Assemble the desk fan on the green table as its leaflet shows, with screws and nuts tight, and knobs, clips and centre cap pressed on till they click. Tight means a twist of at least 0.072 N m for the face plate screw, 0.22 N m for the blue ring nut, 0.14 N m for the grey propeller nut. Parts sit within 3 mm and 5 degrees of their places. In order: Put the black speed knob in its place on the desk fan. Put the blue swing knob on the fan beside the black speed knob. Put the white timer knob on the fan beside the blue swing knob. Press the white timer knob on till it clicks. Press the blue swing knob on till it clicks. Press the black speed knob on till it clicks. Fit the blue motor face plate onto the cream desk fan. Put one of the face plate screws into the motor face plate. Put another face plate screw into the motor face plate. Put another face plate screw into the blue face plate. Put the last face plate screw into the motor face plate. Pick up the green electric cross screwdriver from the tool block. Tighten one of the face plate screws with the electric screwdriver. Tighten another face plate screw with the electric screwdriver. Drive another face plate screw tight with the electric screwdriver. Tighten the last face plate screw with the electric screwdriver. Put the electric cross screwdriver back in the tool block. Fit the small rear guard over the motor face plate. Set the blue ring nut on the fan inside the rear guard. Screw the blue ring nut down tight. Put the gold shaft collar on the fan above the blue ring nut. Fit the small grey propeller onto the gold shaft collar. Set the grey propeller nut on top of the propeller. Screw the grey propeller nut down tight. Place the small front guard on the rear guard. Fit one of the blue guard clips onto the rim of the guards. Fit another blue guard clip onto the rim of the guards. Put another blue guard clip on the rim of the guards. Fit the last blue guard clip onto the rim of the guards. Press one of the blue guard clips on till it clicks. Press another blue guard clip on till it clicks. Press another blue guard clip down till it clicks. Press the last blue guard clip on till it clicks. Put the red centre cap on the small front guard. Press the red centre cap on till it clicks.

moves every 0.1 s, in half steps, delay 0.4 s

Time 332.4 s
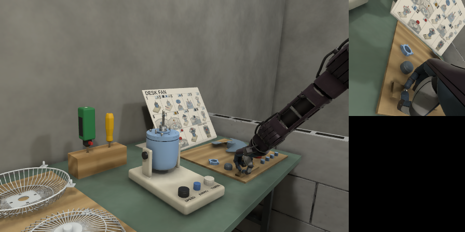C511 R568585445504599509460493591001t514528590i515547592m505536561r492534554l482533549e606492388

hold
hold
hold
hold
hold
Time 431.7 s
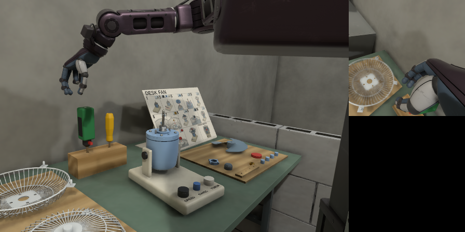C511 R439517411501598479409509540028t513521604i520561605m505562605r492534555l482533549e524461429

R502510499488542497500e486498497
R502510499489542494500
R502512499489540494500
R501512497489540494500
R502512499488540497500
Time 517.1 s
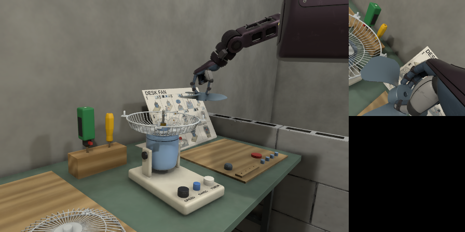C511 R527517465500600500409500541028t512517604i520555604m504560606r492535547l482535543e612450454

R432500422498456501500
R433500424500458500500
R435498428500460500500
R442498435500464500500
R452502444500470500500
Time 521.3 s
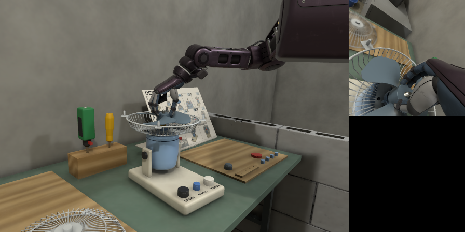C511 R498533430497600507403499477028t513517604i520555605m506560606r492536547l482535543e585485456

Rt501500500i500500501m500499500
Rt500498500i500502500m500502500
Rt500496500i500504500m501504500
Rt500491500i500512500m501509500r500500501l500500501
Rt500491500i500514500m500511499r500497503l501498502
Rt500494500i500510500m500506499r500498505l500498504
Rt500498500m499501499r500499503l500499503
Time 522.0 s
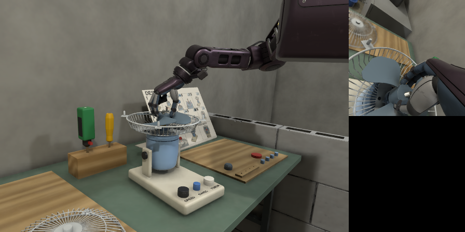C511 R498533430497600507403499477032t513516604i520557605m505563606r492536547l482535543e585485456

Rr500500502l500500502
Rt500501500r500500502l500500503
Rl500500502
Rr500500502
R498490496r500500502l501500501
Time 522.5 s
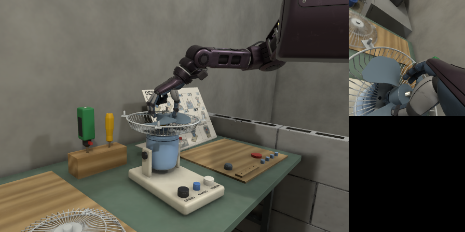C511 R499533430497600507403499477051t513507604i520570605m505571605r492534552l482533547e585485456

R498474496
R499462498r500500502
R501460497l500500501
R501472497
R501484497
R499496498
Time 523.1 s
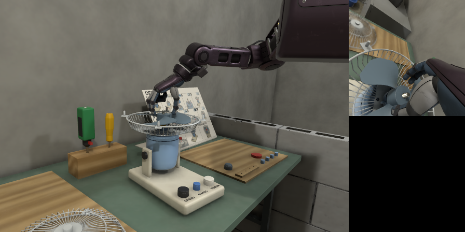C511 R498529430497600507403498477050t513508604i520570605m505571605r492534555l482533549e585483457

hold
hold
hold
R499498498e499492503
R499490498e500484504
R499478498e501474502
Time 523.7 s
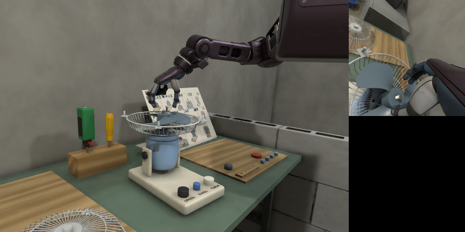C511 R498526430497600507403499477050t513508604i520570605m505571605r492534556l482533550e584482457

R500462496e502462499
R500450496e502450499
R500438496e501442502
R499438498e501444502
R499442498e501446502
R500450500e503450501
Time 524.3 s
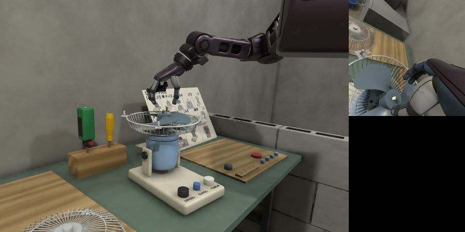C511 R498521430497600507403499477050t513508604i520570605m505571605r492534556l482533550e584475458

R499454498e503452501
R499456498e502454499
R499454498e502452499
R501452497e502450499
R501452497e503450501
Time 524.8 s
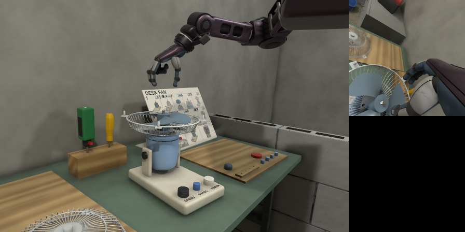C511 R498507430497600507403499477050t513508604i520570605m505571605r492534556l482533550e584463458

R500460496e502456499
R499476498e502468499
hold
hold
hold
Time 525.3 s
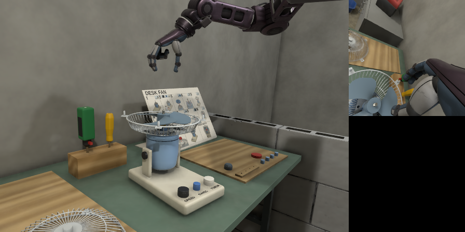C511 R499496430497600507403499477050t513508604i520570605m505571605r492534556l482533550e584452458

hold
hold
R513504501500508500500t500503500i499498500m500499500
R528510510500516500500t501512499i499494500m500495499r500500498l500500499
R549520518498528501500t500504500i500497500m500498500r500500499l500499500
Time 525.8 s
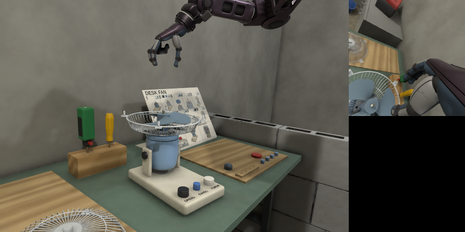C511 R498495430497600507403499477050t513508604i520570605m505571605r492534556l482533550e584450458

R561528526498536501500t501513498i500492499m500493499r500500498l500500499
R571534529498540501500t499497500i500500501m500499500r500500501l500500501
R572536530498542501500i500501501m500499501
R572540530497542499500
R572546530497542499500i500501500
R572556530497542499500
